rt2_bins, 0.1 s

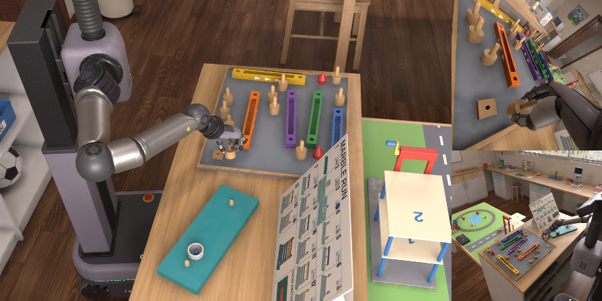R 425 -212 884, 0 0 -100, 92 40 0, 24, tips 15 21 105, 18 60 106, 3 56 106, -9 34 56. Base. Camera 422 -1283 1961, -1 70 -71, 100 -3 -3

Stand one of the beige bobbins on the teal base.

0 126 123 138 127 128 125 225 128 128 128 128 128 128 128 128 128 128 128 128 128 128 128
